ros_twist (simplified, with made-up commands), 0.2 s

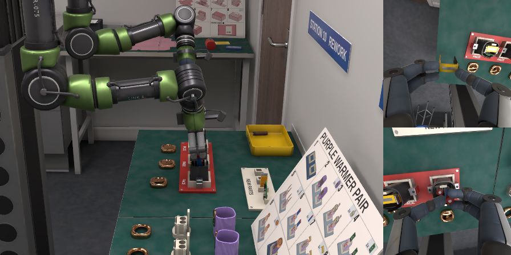R 430 -108 85, 12 -10 -99, 1 -99 11, 3, tips 0 -9 129, 12 10 130, -12 11 130. L 395 247 155, 5 -3 -100, 5 -100 3, 26, tips 0 22 130, 12 -21 131, -12 -21 130. Base. Camera 410 -1378 706, 0 92 -39, 100 1 1

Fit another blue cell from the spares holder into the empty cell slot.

right_twist: {linear: {x: 0.016, y: 0.000, z: -0.009}, angular: {x: 0.00, y: 0.37, z: -0.02}}
right_gripper: {position: 0.000}
right_thumb: {thumb_x: 0.000, thumb_y: 0.000, thumb_z: 0.000}
right_index: {index_x: 0.000, index_y: 0.000, index_z: 0.000}
right_middle: {middle_x: 0.000, middle_y: 0.000, middle_z: 0.000}
left_twist: {linear: {x: 0.000, y: 0.000, z: 0.000}, angular: {x: 0.00, y: 0.00, z: 0.00}}
left_gripper: {position: 0.012}
left_thumb: {thumb_x: 0.000, thumb_y: 0.000, thumb_z: 0.000}
left_index: {index_x: 0.000, index_y: 0.000, index_z: 0.000}
left_middle: {middle_x: 0.000, middle_y: 0.000, middle_z: 0.000}
cmd_vel: {linear: {x: 0.000, y: 0.000}, angular: {z: 0.00}}
